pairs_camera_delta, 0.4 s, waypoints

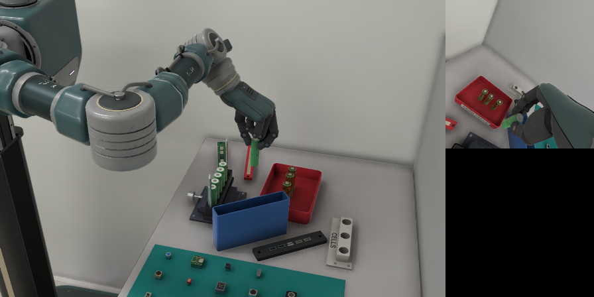R 69 -16 1116, 2 84 54, 97 12 -22, 11, tips 15 32 124, 24 57 125, 7 59 126, -10 42 56, -22 41 51. Base. Camera 1568, 0 -84 -54

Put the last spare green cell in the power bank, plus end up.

position x=-65 y=-18 z=+59 rotation rx=+0.0 ry=-0.2 rz=+0.2 grip=-11 thumb thumb_x=+1 thumb_y=+11 thumb_z=-3 index index_x=-1 index_y=-5 index_z=-1 middle middle_x=+0 middle_y=-6 middle_z=-2 ring ring_x=+0 ring_y=+0 ring_z=+0 little little_x=+0 little_y=+0 little_z=+0 | base forward=+0 left=+0 turn_left=+0.0
